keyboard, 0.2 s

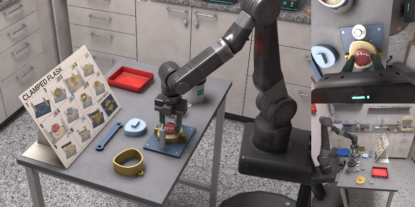R 48 1002 1363, 0 100 0, 92 0 -39, 51. Camera 1063, 0 55 83, 100 1 0

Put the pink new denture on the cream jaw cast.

> f5 x11
